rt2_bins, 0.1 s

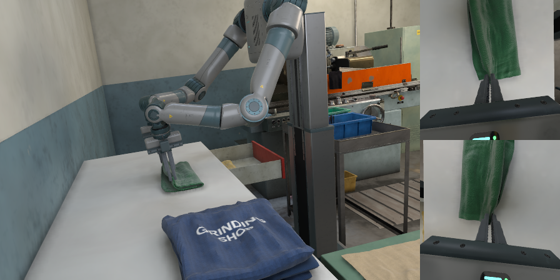R 603 -4 880, -9 10 -99, 100 0 -9, 9. L 595 248 880, -10 -11 -99, -100 1 10, 6. Base. Camera 683 1445 1287, -20 -95 -23, -97 23 -11

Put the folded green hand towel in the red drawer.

0 128 128 128 128 128 128 244 128 128 128 128 128 128 245 128 128 128
